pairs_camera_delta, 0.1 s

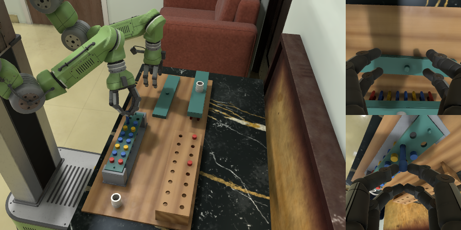R -157 -11 1081, 18 92 36, 87 -32 38, 11, tips 18 -13 146, 18 14 146, -18 7 144, -18 -7 144. L -81 -154 1288, -4 73 69, 18 -67 72, 71, tips 18 43 146, 18 -43 146, -18 -43 146, -18 43 146. Base. Camera 1597, 4 -73 -69

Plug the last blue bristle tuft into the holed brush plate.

R: position x=-1 y=+15 z=+16 rotation rx=+0.1 ry=+0.1 rz=-0.2 grip=-11 thumb thumb_x=+0 thumb_y=+7 thumb_z=-3 index index_x=+0 index_y=-10 index_z=-3 middle middle_x=+0 middle_y=-2 middle_z=-1 ring ring_x=+0 ring_y=+2 ring_z=-1 | L: position x=+0 y=+0 z=+0 grip=+1 thumb thumb_x=+0 thumb_y=+1 thumb_z=+0 index index_x=+0 index_y=+0 index_z=+0 middle middle_x=+0 middle_y=-1 middle_z=+0 ring ring_x=+0 ring_y=+0 ring_z=+0 | base forward=+0 left=+0 turn_left=+0.0
